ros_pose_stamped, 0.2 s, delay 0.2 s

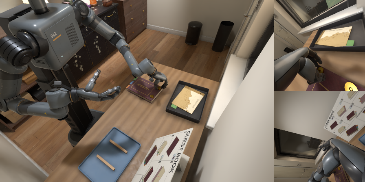R 430 -171 364, 41 89 21, 87 -32 -38, 96, tips 17 -13 122, 29 106 123, 6 107 125, -18 107 121. L 613 150 49, -3 -5 -100, -82 -57 6, 32, tips 16 -22 124, 26 -71 125, 6 -71 125, -13 -40 67. Camera 716 -585 812, -24 64 -73, 95 30 -5
right_pose: {position: {x: 0.4296, y: -0.1706, z: 0.3636}, orientation: {x: -0.587, y: -0.229, z: -0.559, w: 0.538}}
right_gripper: {position: 0.0960}
right_thumb: {thumb_x: 0.0168, thumb_y: -0.0127, thumb_z: 0.1219}
right_index: {index_x: 0.0291, index_y: 0.1060, index_z: 0.1235}
right_middle: {middle_x: 0.0056, middle_y: 0.1070, middle_z: 0.1246}
right_ring: {ring_x: -0.0180, ring_y: 0.1068, ring_z: 0.1211}
left_pose: {position: {x: 0.6127, y: 0.1502, z: 0.0488}, orientation: {x: 0.886, y: -0.463, z: -0.003, w: 0.030}}
left_gripper: {position: 0.0324}
left_thumb: {thumb_x: 0.0163, thumb_y: -0.0222, thumb_z: 0.1238}
left_index: {index_x: 0.0257, index_y: -0.0709, index_z: 0.1248}
left_middle: {middle_x: 0.0056, middle_y: -0.0712, middle_z: 0.1246}
left_ring: {ring_x: -0.0131, ring_y: -0.0404, ring_z: 0.0666}

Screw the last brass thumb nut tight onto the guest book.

right_pose: {position: {x: 0.4297, y: -0.1707, z: 0.3635}, orientation: {x: -0.587, y: -0.229, z: -0.559, w: 0.539}}
left_pose: {position: {x: 0.6159, y: 0.1496, z: 0.0486}, orientation: {x: 0.995, y: -0.092, z: 0.001, w: 0.024}}
left_gripper: {position: 0.0325}
left_thumb: {thumb_x: 0.0164, thumb_y: -0.0226, thumb_z: 0.1238}
left_index: {index_x: 0.0262, index_y: -0.0710, index_z: 0.1254}
left_middle: {middle_x: 0.0056, middle_y: -0.0713, middle_z: 0.1247}
left_ring: {ring_x: -0.0133, ring_y: -0.0404, ring_z: 0.0662}
